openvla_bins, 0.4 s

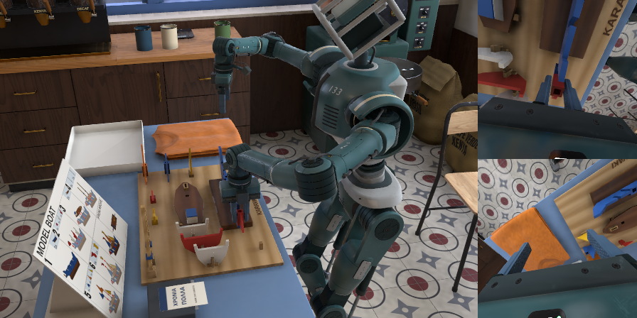R -51 -203 1739, 1 87 49, -11 49 -86, 110. L 4 172 1416, 1 86 50, 98 -11 16, 24. Base. Camera 1809, -1 -87 -50

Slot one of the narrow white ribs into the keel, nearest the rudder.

128 128 128 128 128 128 255 128 128 128 128 128 128 80 128 128 128
